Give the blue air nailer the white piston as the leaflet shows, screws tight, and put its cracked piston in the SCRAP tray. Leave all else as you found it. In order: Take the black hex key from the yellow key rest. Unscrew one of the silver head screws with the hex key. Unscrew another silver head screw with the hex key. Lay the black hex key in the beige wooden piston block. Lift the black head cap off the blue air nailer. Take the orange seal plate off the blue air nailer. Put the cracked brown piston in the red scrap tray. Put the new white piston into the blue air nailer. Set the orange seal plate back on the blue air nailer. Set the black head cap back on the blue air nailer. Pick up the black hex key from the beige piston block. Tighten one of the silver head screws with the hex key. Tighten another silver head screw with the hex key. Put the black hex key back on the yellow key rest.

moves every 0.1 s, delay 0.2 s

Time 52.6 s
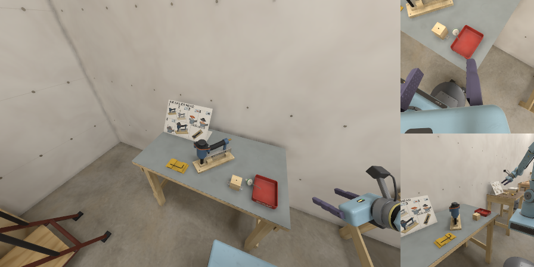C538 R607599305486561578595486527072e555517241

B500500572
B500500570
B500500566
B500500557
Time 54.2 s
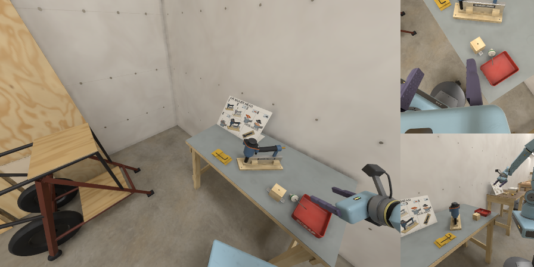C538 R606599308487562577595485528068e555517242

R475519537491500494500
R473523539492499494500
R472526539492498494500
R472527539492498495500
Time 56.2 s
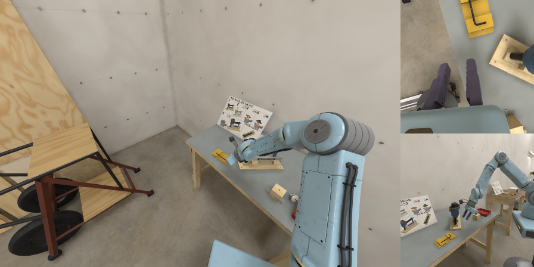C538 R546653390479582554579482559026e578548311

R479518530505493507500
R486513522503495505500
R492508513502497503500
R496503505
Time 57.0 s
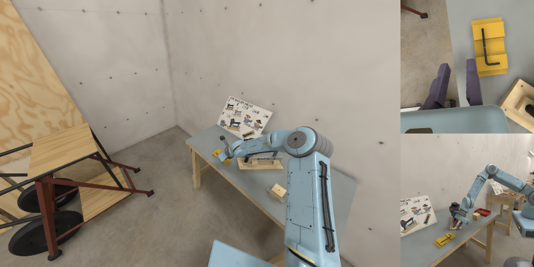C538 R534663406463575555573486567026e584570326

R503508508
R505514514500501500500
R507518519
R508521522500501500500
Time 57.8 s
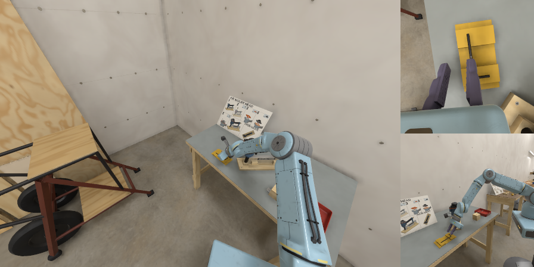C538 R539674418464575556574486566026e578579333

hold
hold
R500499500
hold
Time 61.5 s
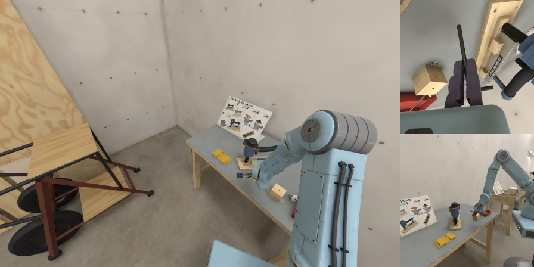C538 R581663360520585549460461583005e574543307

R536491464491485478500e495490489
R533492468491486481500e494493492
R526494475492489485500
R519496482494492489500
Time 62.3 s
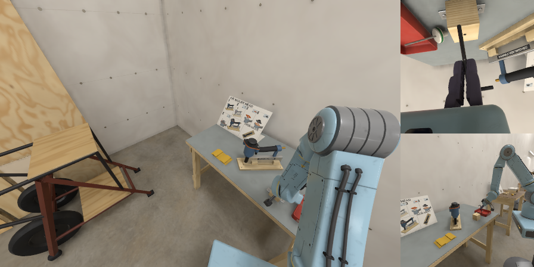C538 R602658340541580544427500569005e571538302

R506500506503500497500
R513501513506500494500
R518501519508500493500
R519501520508500492500
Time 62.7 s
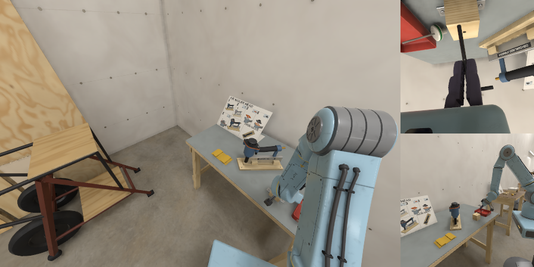C538 R605658343544576547427500569005e572540304

R516503516507500493500
R511506511505500495500
R505507505503500497500
R502508502
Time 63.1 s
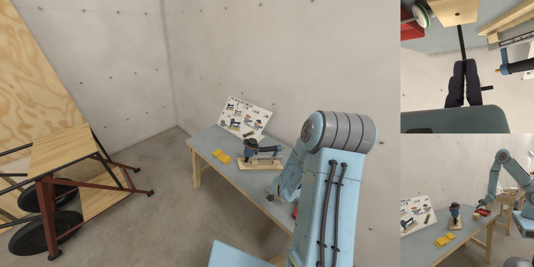C538 R611659350551567554427500569005e575545310

R500507501
R500506500
R500505500
R500505500
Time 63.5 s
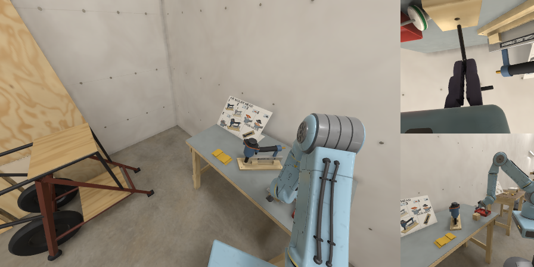C538 R612662350552565555427500569005e576549313

R500504500
R500504500
hold
hold
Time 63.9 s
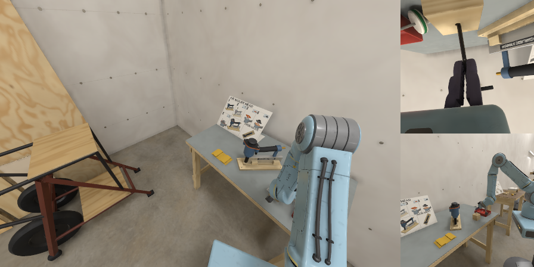C538 R612664351552565555427500569005e576550314

R500501500
R500499500
R501498499
hold
R501500500
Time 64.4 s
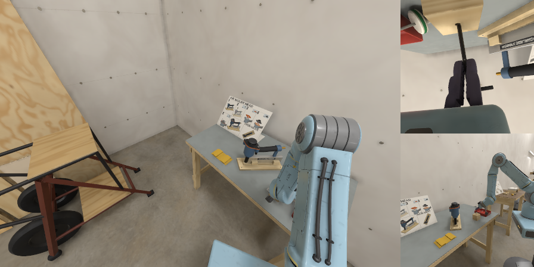C538 R612663351552565555427500569005e576550314

R500501501
R500503500
R500504500
hold
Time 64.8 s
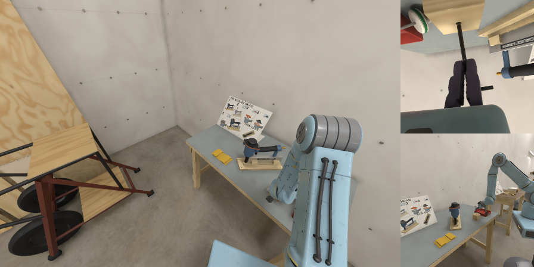C538 R612663351552565555427500569005e576550314

hold
R500501500
R500499500
R499499499
R499499499
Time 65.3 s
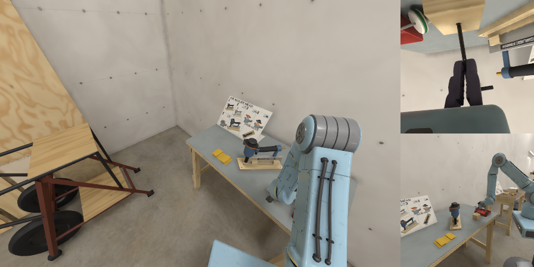C538 R612663350552565555427500569005e576550314

hold
R500501500
R500503500
R500504500
hold
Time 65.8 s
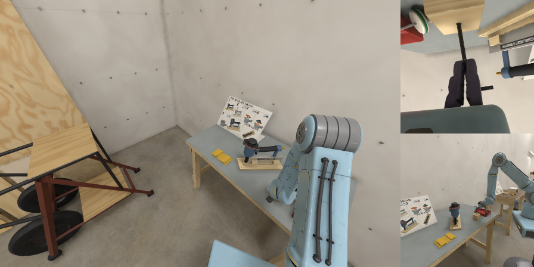C538 R612663350552565555427500569005e576549314

hold
R500501500
R500499500
R501498501
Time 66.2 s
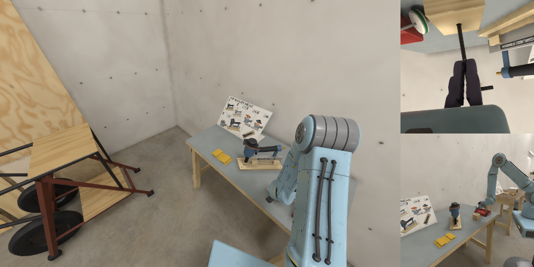C538 R612664350552565555427500569005e576550314

R501498502
R501500502
R500501501
R500503500
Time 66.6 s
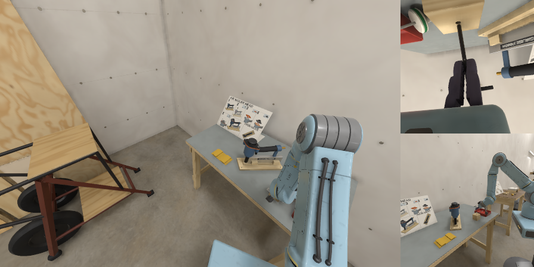C538 R612663351552566555427500569005e576549313

R500504500
hold
hold
R500501500
R500499500
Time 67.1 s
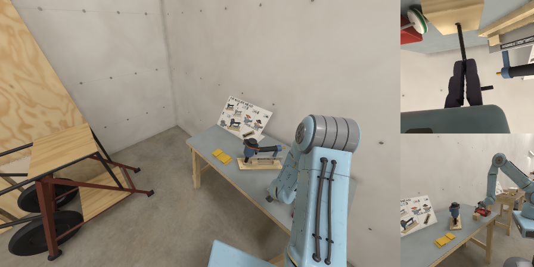C538 R612664351552565555427500569005e576550314

R500498499
R500498498
R500500498
R500501499
R500503500
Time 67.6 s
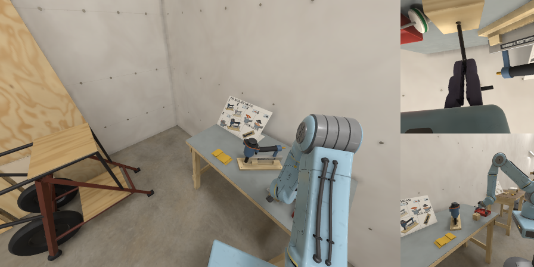C538 R612663350552566555427500569005e576549313

R500504500
hold
hold
R500501500
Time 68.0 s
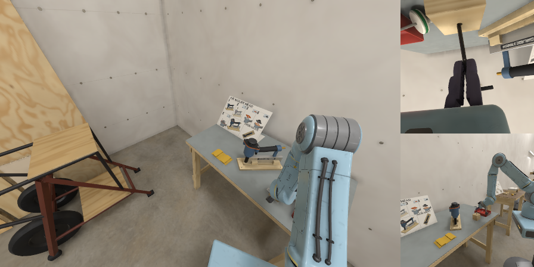C538 R612664350552565555427500569005e576550314

R500499500
R499498500
R498498500
R498500500
R499501500
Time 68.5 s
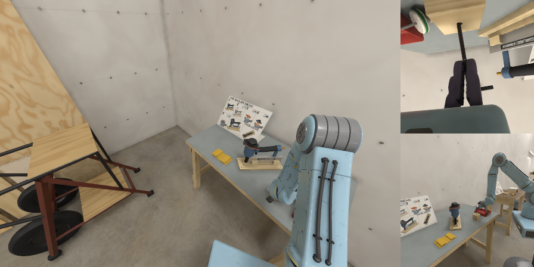C538 R612663350552565555427500569005e576549313

R500503500
R500504500
hold
hold
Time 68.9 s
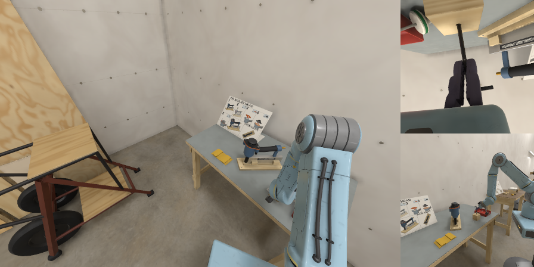C538 R611664350552565555427500569005e576550314

R500500500
hold
R500502500
R500509500
R500516500
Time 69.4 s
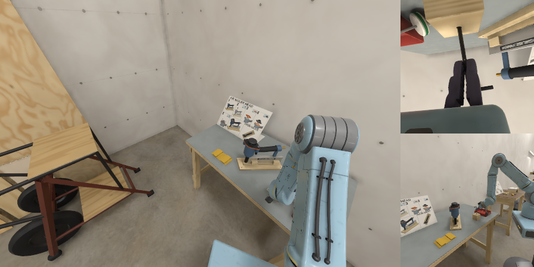C538 R611664350552565555427500569005e576550314

R500520500
R500519500
R500515500
R500510501
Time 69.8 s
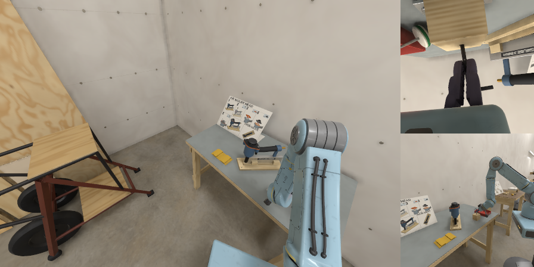C538 R611671350552566555427500569005e578556319

R500505501
hold
hold
R500500501500500500512
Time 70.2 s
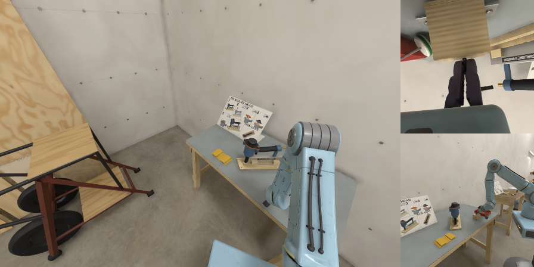C538 R612675350552565555427500569005e579560322

hold
hold
hold
R499499501499498501500
R498497504498496501500
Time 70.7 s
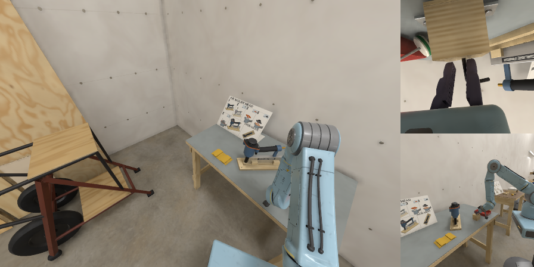C538 R612675350552565555427500569018e579560322

R497497504496492503500
R497499502493485505500
R499499500491480506500
R498500499489477507500
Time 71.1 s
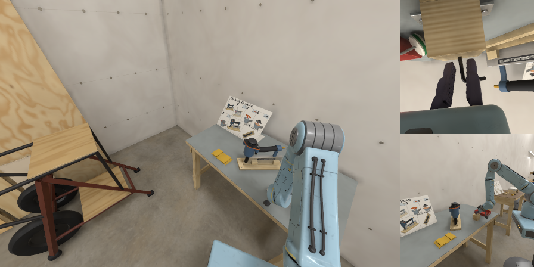C538 R611674351547568556423501564018e580558320

R497500499487474507500
R498500498486472506500
R499500498486472504500e537494471
R499500497485472502500
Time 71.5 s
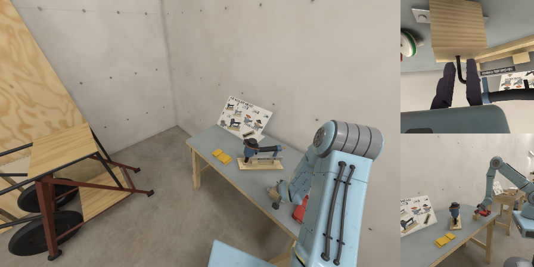C538 R610674351521581555406501535018e591553311

R499500497484471501500
R499500498484470499500
R501500498484470497500e536514480
R500500498484469495500
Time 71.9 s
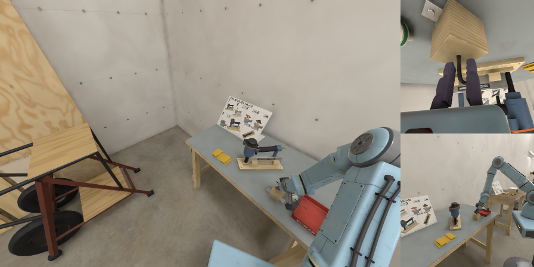C538 R609674350498592539400501493018e606552299

R498500498485470494500
R500501498487472493500
R501501498489477493500
R500500498491482495500
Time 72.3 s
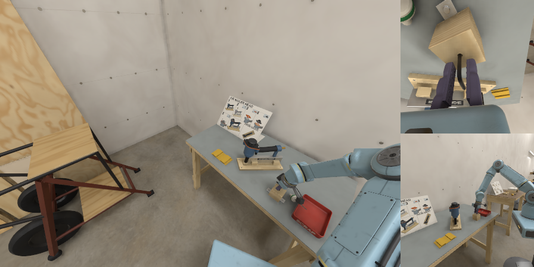C538 R609674349494599514414502449018e616558295

R500500499495489497500
R500500499498495498500
hold
hold
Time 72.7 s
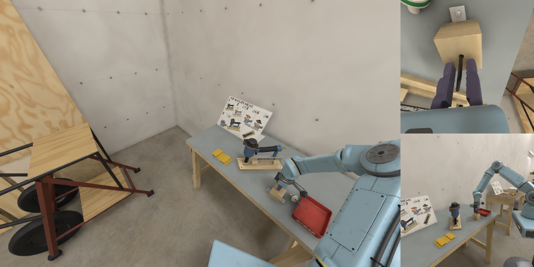C538 R610674349499600501431500428018e614559298

hold
hold
R502504502
R504507503500500500482
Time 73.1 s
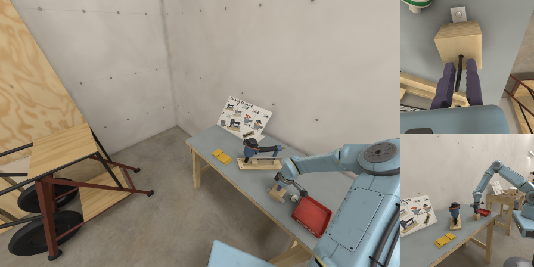C538 R609674348500600500431500427018e614559299

R504506503
hold
hold
hold
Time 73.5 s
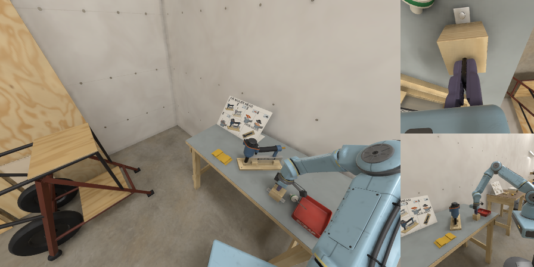C538 R611676349500600500431500427005e615561300

hold
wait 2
R500492500
R500483500
R500476500
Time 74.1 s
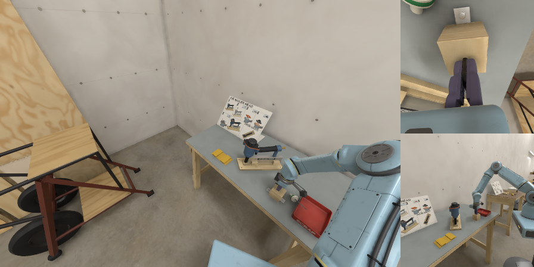C538 R611676349500600500431500427004e615561300

R500473500
R500474501
R500479501
R500480501500502500500
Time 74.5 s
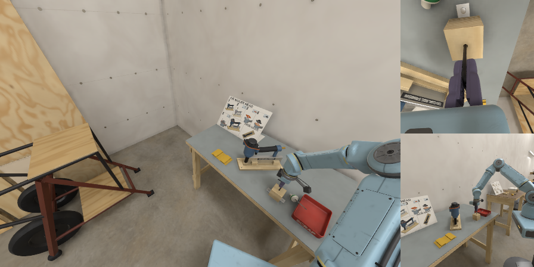C538 R611664350500600500431501427004e612553294

R498479504500506500500
R494478511500519500500
R490478518500532500500e485492505
R487477522499539500500
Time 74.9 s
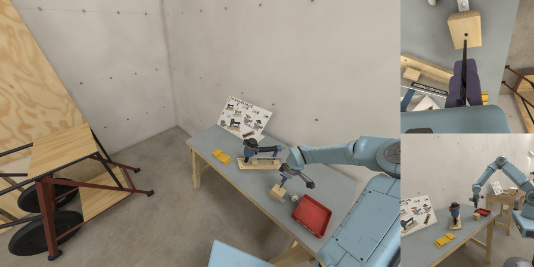C538 R609655352500600500422501437004e609549292

R486476524499543500500
R485476526500544500500
R485476526500545499500
R486476525500545499500
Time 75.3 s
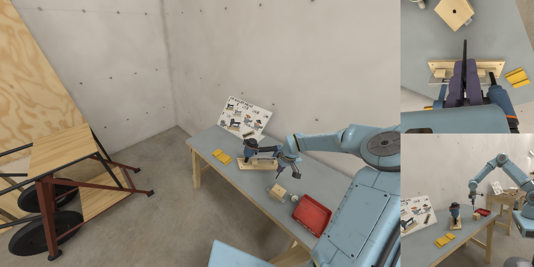C538 R604646360500600500401500487004e602546295

R485476525500545500500
R485476525500544500500
R485476526500545499500e479501513
R485476526499545499500
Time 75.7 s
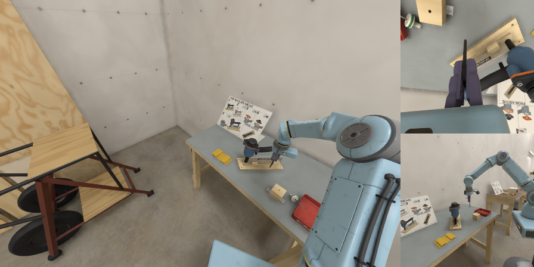C538 R598635371500600500415500552004e591544300

R486476525500545500500
R485476526500545500500
R485476525500545500500
R486477526500545499500
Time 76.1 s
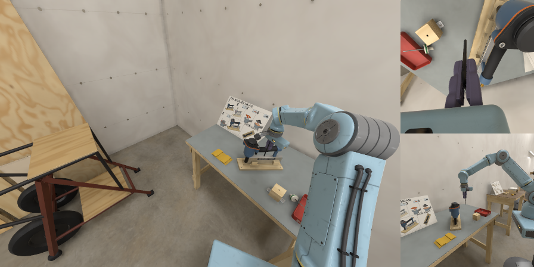C538 R591625382500600500466500594004e581544306

R486477525500545499500
R485478525500544500500
R486479525500545500500
R486484525500545499500
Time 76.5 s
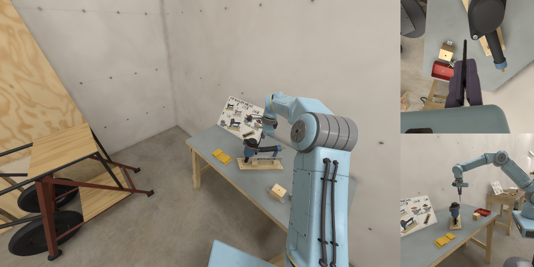C538 R584613394500600500541500591004e570550315

R486490524501545499500
R487499523501545499500
R489507520500544499500
R490517518500542500500e495525517
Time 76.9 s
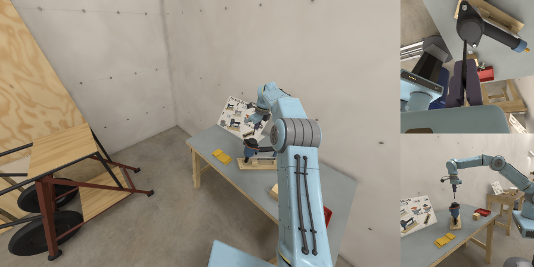C538 R578608403500600500585500553004e565557322

R492523515500537500500e497522512
R495523510501526500500
R496520507501516500500
R498511502500508500500
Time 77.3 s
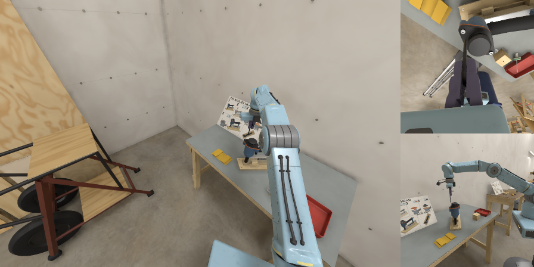C538 R574615411500600500600500497004e562568330

hold
R501500500
hold
hold
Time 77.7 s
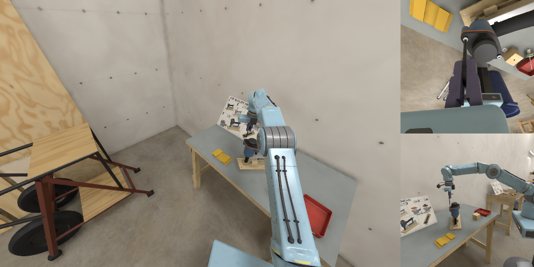C538 R573619412499600500599501486004e561570331

hold
R500502499
R499504498
R499505498
R499504499
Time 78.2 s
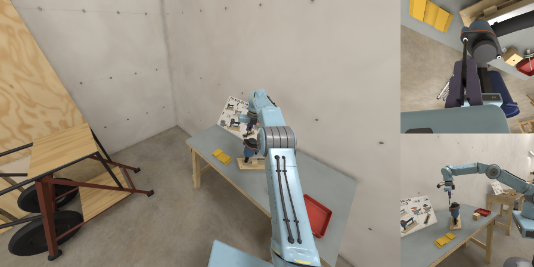C538 R573620412499600500599500486004e561570331

R500503500
R500502500
R500502500
R500502500
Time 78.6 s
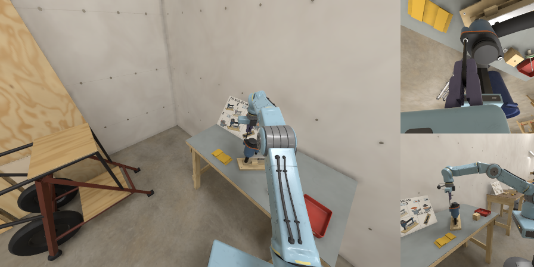C538 R573622411500600500599500487004e560569331

R500502500
R500500500
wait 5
R501501500500498499500
R501502500500494499500
